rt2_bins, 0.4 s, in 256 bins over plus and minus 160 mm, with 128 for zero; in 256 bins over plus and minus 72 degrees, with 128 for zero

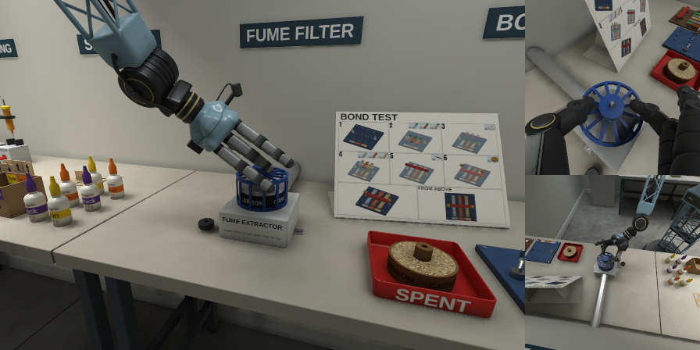R 942 0 171, 77 -2 -64, -3 -100 0, 56, tips 0 -41 176, 30 107 171, 0 39 178, -30 106 171. Camera 720 -564 334, 36 88 -31, 93 -38 0

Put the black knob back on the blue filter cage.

0 104 131 149 106 141 149 156 128 128 128 128 133 124 128 126 128 128 135 122
